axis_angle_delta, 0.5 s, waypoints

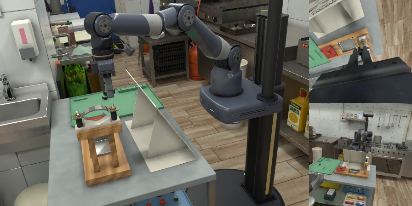R 629 261 1177, 0 0 -100, 4 100 0, 17. Base. Camera 700 1166 1556, -21 -88 -43, -96 27 -8

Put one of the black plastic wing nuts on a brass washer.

position: 0.3 1.0 -0.8; rotation: 0.10 -0.07 0.99 2.3; gripper: 1.3
base: 0.0 0.0 0.0
